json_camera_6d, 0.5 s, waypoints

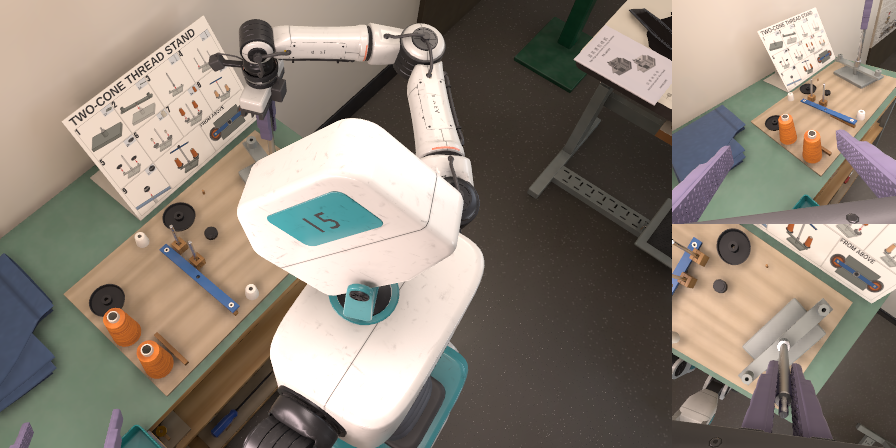R -146 -203 1348, -1 48 88, 28 -84 47, 15. L -415 318 980, -13 -47 87, 99 -13 8, 128. Base. Camera 1334, 1 -48 -88
{"right": {"position": [-0.146, -0.203, 1.348], "rotation": [-0.958, -0.255, 0.127, 0.285, -0.838, 0.466], "gripper": 0.015}, "left": {"position": [-0.415, 0.318, 0.980], "rotation": [-0.078, -0.875, -0.479, 0.988, -0.132, 0.079], "gripper": 0.128}, "base": [0.000, 0.000, 0.000]}

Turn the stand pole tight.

{"right": {"position": [-0.146, -0.204, 1.349], "rotation": [-0.959, -0.255, 0.127, 0.285, -0.838, 0.466], "gripper": 0.036}, "left": {"position": [-0.415, 0.318, 0.981], "rotation": [-0.078, -0.875, -0.478, 0.988, -0.132, 0.079], "gripper": 0.128}, "base": [0.000, 0.000, 0.000]}
